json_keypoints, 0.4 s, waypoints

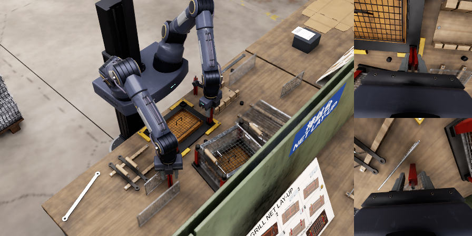R 576 -358 87, 0 0 -100, 67 74 0, 44. L 468 22 89, 1 0 -100, 0 100 0, 20. Base. Camera 1244 -926 1430, -48 46 -75, 71 70 -4
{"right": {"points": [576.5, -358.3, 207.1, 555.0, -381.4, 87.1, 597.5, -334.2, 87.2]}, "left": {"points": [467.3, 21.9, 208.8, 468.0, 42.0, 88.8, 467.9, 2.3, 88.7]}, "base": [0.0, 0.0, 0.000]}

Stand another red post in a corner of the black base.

{"right": {"points": [576.4, -358.5, 197.6, 555.5, -381.7, 77.5, 597.9, -334.5, 77.7]}, "left": {"points": [467.1, 21.9, 208.3, 467.7, 32.2, 88.3, 467.6, 11.9, 88.3]}}
